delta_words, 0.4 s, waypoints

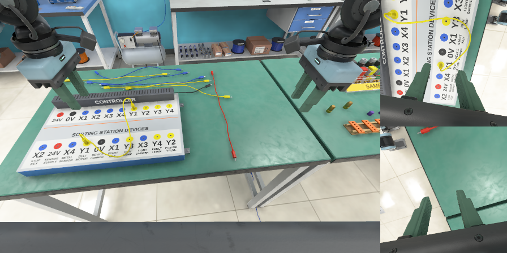R 284 279 310, 0 100 0, 0 0 100, 40. L -282 273 312, 0 100 0, 0 1 -100, 40. Base. Head 0 51. Camera 1364, 0 78 63, 100 0 0

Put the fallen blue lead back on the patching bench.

R near 1 L near 1 tipaway 0 B446438454
